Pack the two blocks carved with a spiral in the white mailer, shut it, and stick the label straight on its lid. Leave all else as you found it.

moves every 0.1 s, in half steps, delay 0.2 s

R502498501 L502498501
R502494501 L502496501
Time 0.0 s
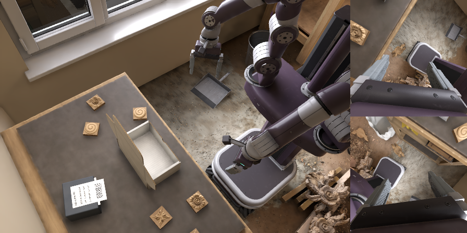C558 R542728441498595469402504519094e601636454 L567743356487597522551488585094e627646363

R502486501e500488500 L502486501e500488500
R502476501e500474500 L503474499e500474500
R502464501e498464499 L503464499e498464499
R503454499e503460499 L502456501e502460501
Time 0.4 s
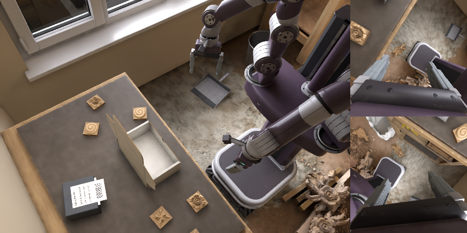C558 R542726441498595469402504519094e602636454 L567741356487597522551488585094e627645364

R503450499e506458500 L502450501e504458501
R504452501e504460499 L502450501e504458501
R502456501e502460501 L502456501e502460501
R502462501e498460499 L502462501e498462499
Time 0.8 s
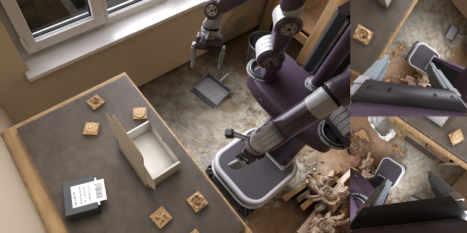C558 R542716441498595469402504519094e602627454 L567731356487597522551488585094e627636364

R502462501e498460499 L502462501e498460499
R502458501e500460500 L503458499e500460500
R503456499e502460501 L503458499e500460500
R503458499e500460500 L502458501e500460500
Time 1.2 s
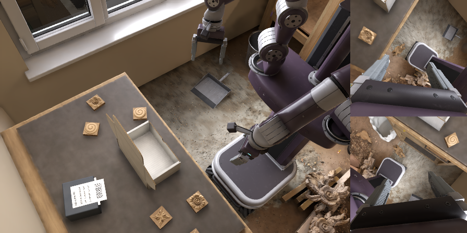C558 R542707441498595469402504519094e602618454 L567722356487597522551488585094e628627364

R502458501e500460500 L502458501e500460500
R502460501e500460500 L502460501e500460500
R502462501e500460500 L502462501e498460499
R503462499e498460499 L502460501e498460499
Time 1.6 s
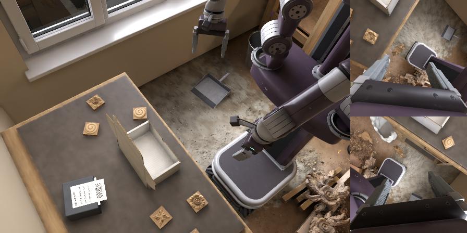C558 R542698441498595469402504519094e602609453 L567713356487597522551488585094e628618364

R503458499e500458500 L503460499e500460500
R502456501e502458501 L503458499e500460500
R504462501e498460499 L502460501e500460500
R504470501e494460500 L502470501e494464498
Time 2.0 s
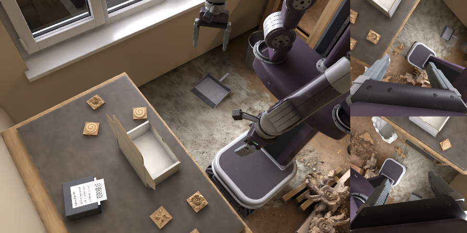C558 R542689441498595469402504519094e602600453 L567704356487597522551488585094e628609364

R502482501e494474500 L502482501e494476498
hold
hold
hold
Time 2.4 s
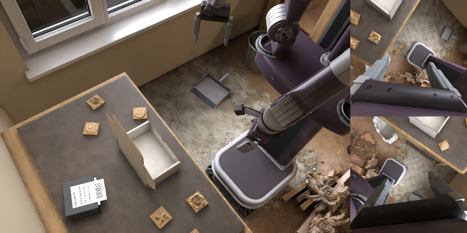C558 R542684441498595469402504519094e601592454 L567699356487597522551488585094e627602363

hold
hold
R497508503508494502486 L507500490492504499486
R490520505515486505500 L514502477482512496500
R479528508524474510500 L519504460471522493500
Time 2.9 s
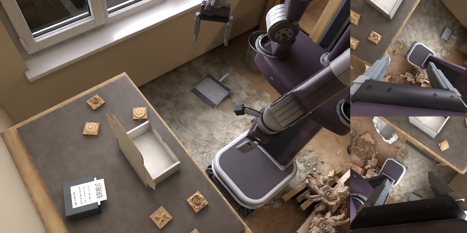C558 R542684441498595469402504519094e601592454 L567699356487597522551488585094e627602363

R468534509535464515500 L523502442459530491500
R456528501541452523500 L527500429448540492500
R446516491541444530500 L528494419443550494500
R442500479537440535500 L525490414444556497500
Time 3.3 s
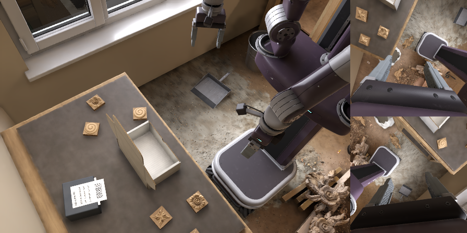C558 R537690443495599486400495500080e596593453 L571700347493600502564502577080e627601365

R442488465532436538500 L523488415448560500500
R444482451526432538500 L518488418455566502500
R445480441520430536500 L516488423465570504500
R448488431515428532500 L511492438473574506500
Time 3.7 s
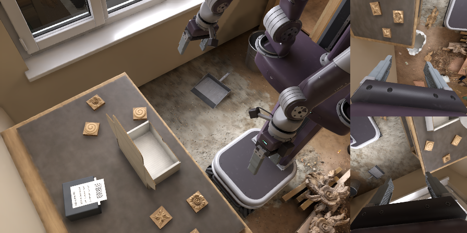C558 R524692438472596508415479453080e592594449 L576699328488593466589526538080e632599366

R457496425512424529500 L507494458481576507500
R470506421509422524500 L504492482484576505500
R484516417507422519500 L502490501484572505500
R503518419504420514500 L502486513480566504500
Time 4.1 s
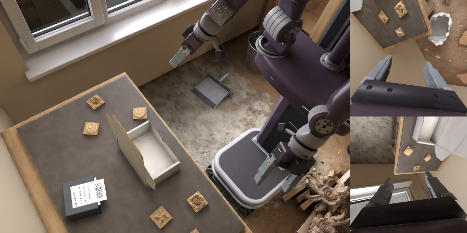C558 R512690423448585497459472413080e590595446 L578697315462584461592532480080e639598363

R521516421504420514500 L503482516475558505500
R536510427503426516500 L505480510472546504500
R543500438503432518500 L510480503468534500500
R542490455503442522500 L512480495466524500500
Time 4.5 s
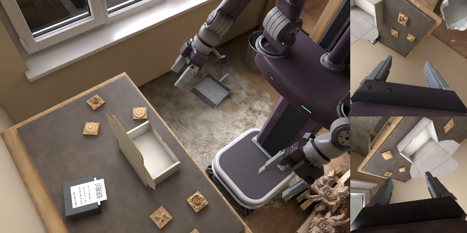C558 R512694405448580469519476405080e584597443 L578695316442577474568528432080e646599363

R532484470504456527500e513502504 L511482491467518498500e523510520
R522482484506470527500e510498503 L511486491474512496500e513502512
R511482493507480523500 L509490492482508496500e510500509
R503486499507488517500 L504494495490504499500e505500504
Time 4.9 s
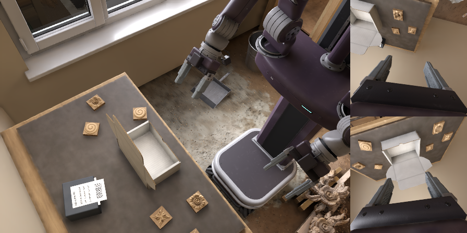C558 R520693394453573451561487422080e586597443 L580691315436570468552508415080e652601368

R502490501505492512500
hold
hold
hold
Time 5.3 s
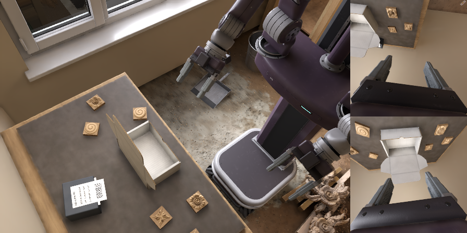C558 R522690393448569449570500429080e590597445 L581690314436568465549500413080e653601369

R502498501 L502498501
hold
R504496501
hold
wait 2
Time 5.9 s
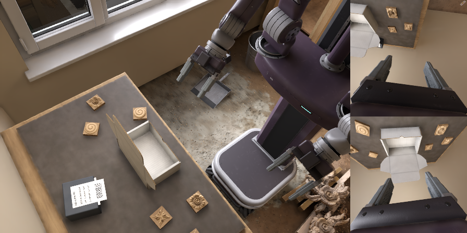C558 R522689393448568448571500429080e591597445 L581690314436568465549500413080e653601369

B501497499
B502487498
B504474496
B507461493
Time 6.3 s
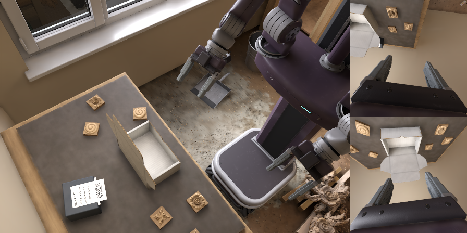C558 R522689394448568449570500429080e590597445 L580690314436568465548501413080e653601369

B509451491
B510445490
B510442490
B510442490
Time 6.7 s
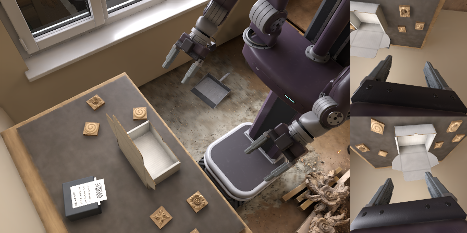C558 R507689410447568450569500427080e579597457 L564689330435568466546500411080e640601381

B509446491
B508453492
B507463493
B505475495
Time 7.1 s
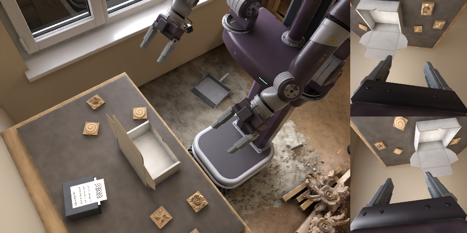C558 R488689432446568451567500425080e562597477 L542690350435568468544500410080e620601398

B502489498
B506494497
B516490490
B528481483
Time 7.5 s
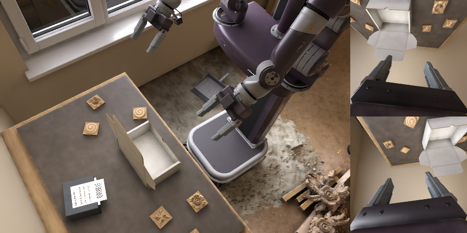C558 R481689440445568452566500425080e554597487 L534690357434568469543500410080e611601407

B538474477
B544469474
B544469473
B540472476
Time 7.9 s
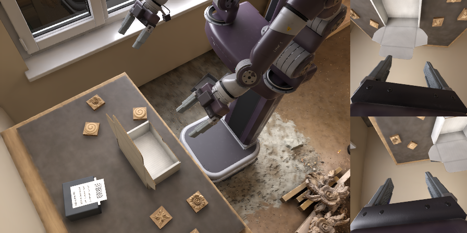C558 R464689447442568455561500421080e541597489 L513689362432568473537500407080e595601407

L513496500499500502500 B531479481
B519487489
hold
hold
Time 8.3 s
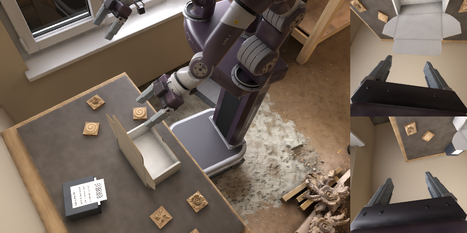C558 R442690458440569459556499417080e523597495 L485690370431568477531500405080e570601409

hold
hold
R494502500500500500500
hold
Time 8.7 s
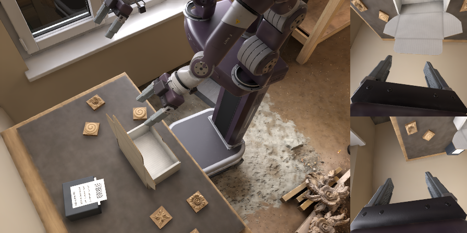C558 R444689458439568459556500417080e521597496 L487689369430568477531500405080e568601410

hold
hold
hold
R502498501
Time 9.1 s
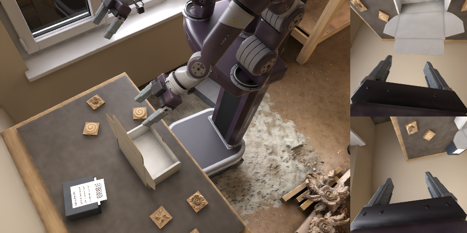C558 R443689458439568459556500417080e521597496 L485690370430568477531500405080e567602410

R503502499 L501500498500502500470
R508512494 L504504489497506501500
R516524484499500497500 L512510476497514503500
R527538473497500495500 L519518460496526505500e472498451
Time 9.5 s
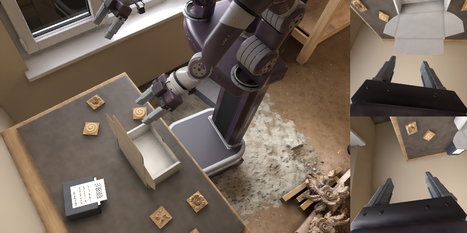C558 R443690458439568459556500417080e521597496 L486690369430568478530500404050e567601409

R539556464497502495500 L523524442494536506500e464504423
R546570456497504495500 L525532428492546506500
R551578453497506495500 L529540421494552505500
R553580452499510496500 L528546419496554501500
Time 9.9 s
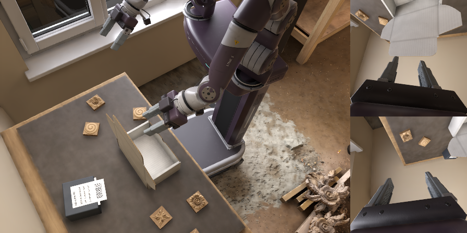C558 R450700451441569459555497416080e517600492 L490694359424564492507497400050e562602399

R553578454501514498500 L526552420497554497500
R552578456501518498500 L520556423500554494500
R551578458503522499500 L517562426501554492500
R553578458504524499500 L516568431499554489500
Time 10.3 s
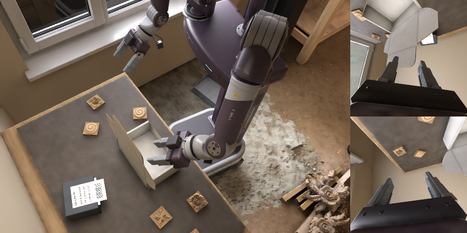C558 R461719440439571464547495412080e511610478 L495705340427564523465495406050e557613372

R553576458504524499500 L512568441497552489500
R555576459503526497500 L511562453497546491500
R555574461504526495500 L508552467496538492500
R548564467504522495500 L504538482495526496500
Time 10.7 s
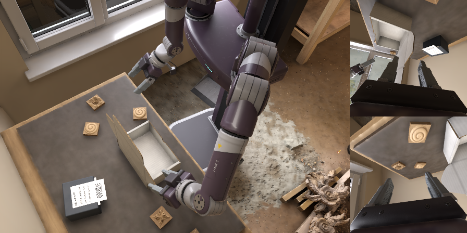C558 R473736429434572478529498404080e514624454 L499720325448569550430499428050e552637351

R540552473503518497500 L501522492496516499500
R529536482501514496500
R518522489499508496500 L499500504
R508508496
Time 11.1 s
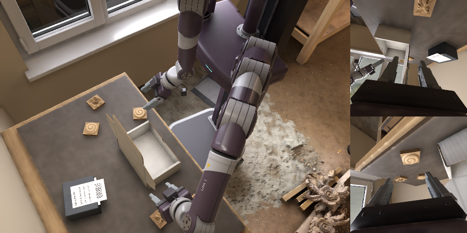C558 R483750422434574492513500401080e523638439 L500728320460572557418500442050e548655345

R502500501
hold
hold
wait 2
R499500504 L500496506
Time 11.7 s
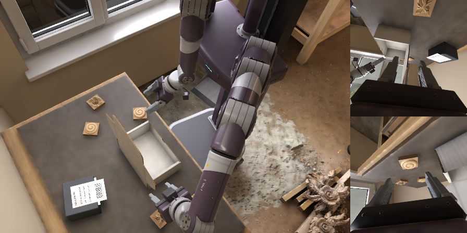C558 R484752420435576493511500401080e525641437 L500728320459572557419500442050e548655345

R498500506 L500494506
hold
hold
hold
R496504501
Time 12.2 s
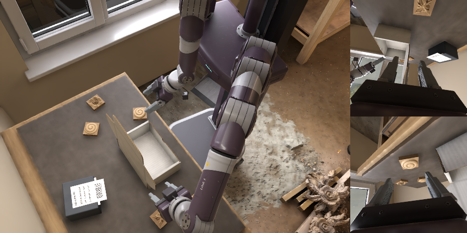C558 R484752421435576493511500401080e525641437 L500727321459572557419500442050e548654345

R490514499
R484526497500502500500
R478536495
R473544491500502500500
R473546493
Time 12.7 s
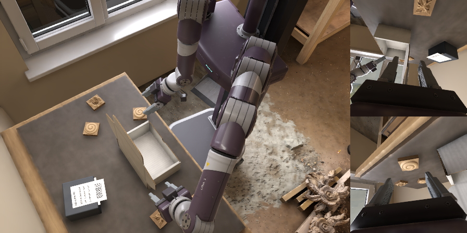C558 R482756420435576494510500400080e523644435 L500727321459572557419500442050e548654345

R478540497
R483530501
R489520503
R495512503
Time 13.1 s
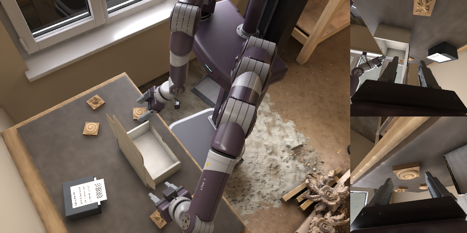C558 R476766418435576495509501400080e517654433 L500727321459572557419500442050e548654345

R497504501
hold
R501500503
hold
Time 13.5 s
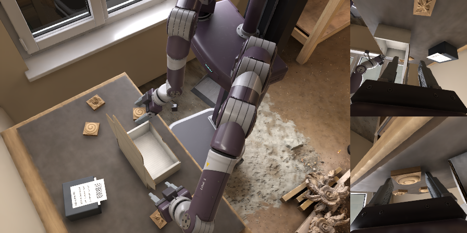C558 R474769418435576494509500400080e516658433 L500727321459572557419500442050e548654345

R501498503500502500471
hold
hold
hold
hold
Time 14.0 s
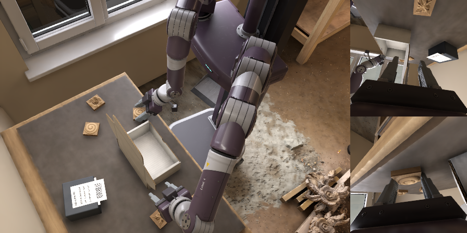C558 R474769418435576495508500400057e516658433 L500727321459572557419500442050e548654345

R501490503
R501478503500498500500
R503460499
R502444492499496502500
R504428482501490503500
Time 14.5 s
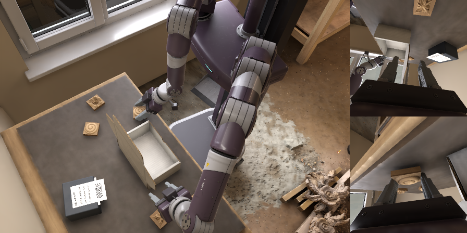C558 R474766418435576494509500400057e516655433 L500727321459572557419500442050e548654345

R508420469503486503500
R512426449503482503500
R516438430503478505500
R521458414501476504500
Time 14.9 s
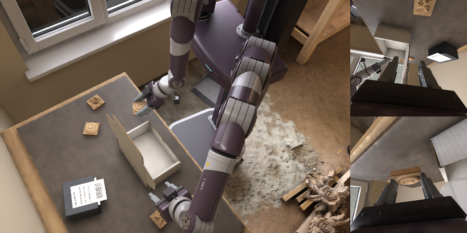C558 R475750412434575489518502402057e518642436 L500727321459572557419500442050e548654345

R527474404499474504500
R530488398497474501500
R531498396498476499500
R533504397497476497500
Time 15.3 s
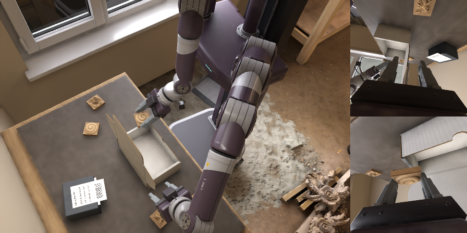C558 R480742392435573478536504407057e524637435 L500727321459572557419500442050e548654345

R532508399497476495500
R529510409497480495500
R526510424497484495500
R520508445497488495500
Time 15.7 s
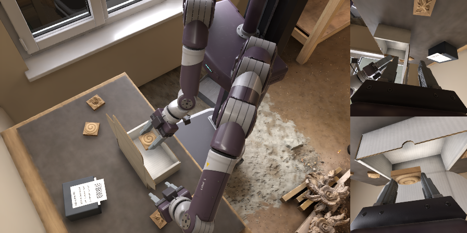C558 R487744369441574467551503414057e527644429 L500727321459572557419500442050e548654345

R513504466499492497500
R507502485
R503500499498498499500
hold
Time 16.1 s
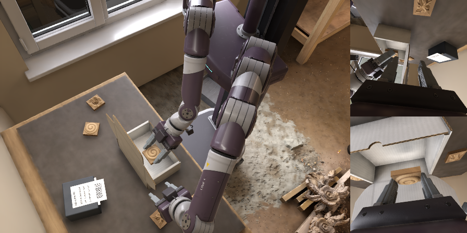C558 R491745358446575463557501418057e528650426 L500727321459572557419500442050e548654345

hold
R497506503
R496516501
R495528496500502500500
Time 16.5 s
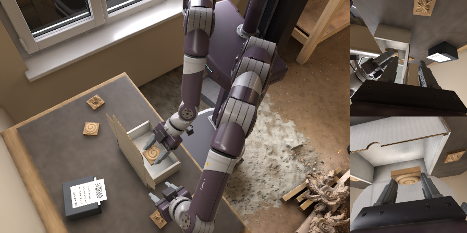C558 R491746358446575462558500418057e528650426 L500727321459572557419500442050e548654345

R494540494
R490548491
R488554490500502500500
R490552493
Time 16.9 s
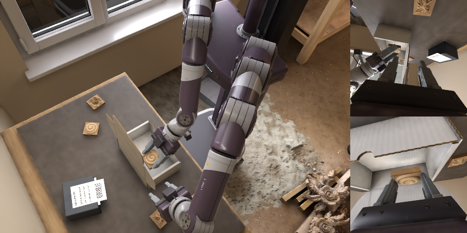C558 R489753356446576463557500418057e527657424 L500727321459572557419500442050e548654345

R491546495
R494536498
R496526499
R497518501
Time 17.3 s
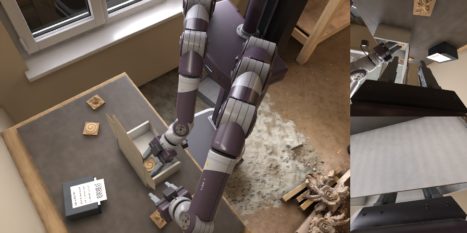C558 R487765354446576464556501417057e526669423 L500727321459572557419500442050e548654345

R499510502
hold
hold
L501498503
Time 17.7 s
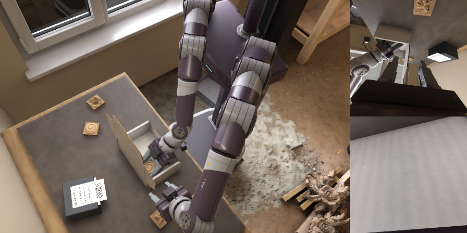C558 R486768354446576464556501417057e525674422 L500727321459572557419500442050e548654345

hold
R501498503
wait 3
R501498504500500500512
hold
hold
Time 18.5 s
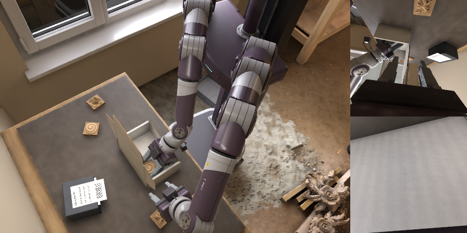C558 R486768353445575464556501417057e525674422 L500727321459572557419500442050e548654345

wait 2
R501490503
R501480504
R506460508
R509442511
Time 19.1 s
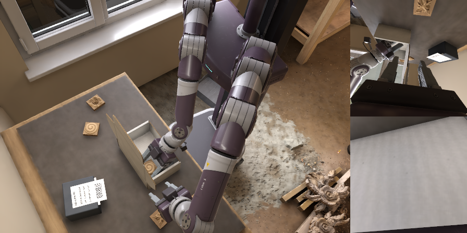C558 R486767353446576464556501417069e525674422 L500727321459572557419500442050e548654345

R510424522501498498500
R509414538503492497500
R503412556506486495500
R496418572506482494500
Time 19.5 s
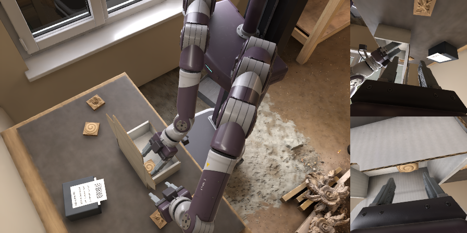C558 R488756356446576463557500418069e526660424 L500727321459572557419500442050e548654345

R487426586509480492500
R475432593511476493500
R460444592511472493500
R446458590511472491500
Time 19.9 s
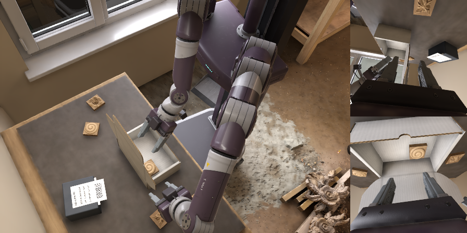C558 R487738370455579459568501426069e522636434 L500727321459572557419500442050e548654345

R432474583511472493500
R419488577508472494500
R410504570506472495500
R407516563503474497500e446544558 Le500500500
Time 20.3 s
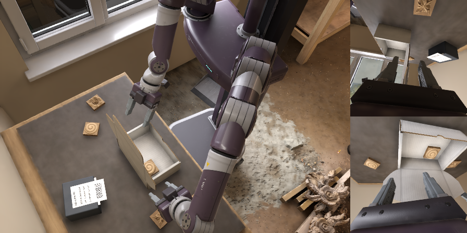C558 R475728388468584457582502443069e512623450 L500727321459572557419500442050e548654345

R405530554498472499500
R406542544494470500500
R409552534487470502500
R414562525482470503500
